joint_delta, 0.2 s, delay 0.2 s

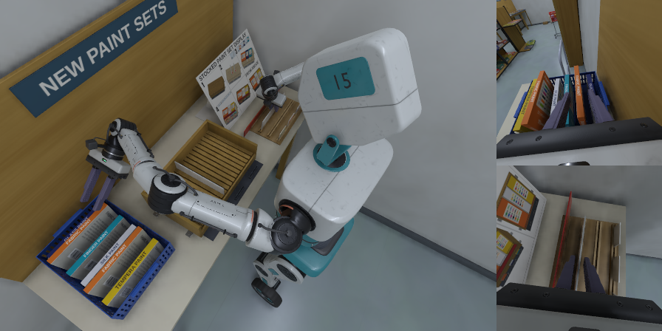R joints 104 46 -122 102 -103 85 -43, 476 -362 53, 7 -43 -90, -99 -17 1, 22. L joints 105 26 -126 50 70 -103 -65, 585 506 223, -13 81 -57, 99 15 0, 45. Torso joints 394. Base. Camera 9 481 1057, 30 -43 -85, -77 -64 5

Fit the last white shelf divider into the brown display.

R509496491499506496500478 L501500500500500499499500 T499 B500500500
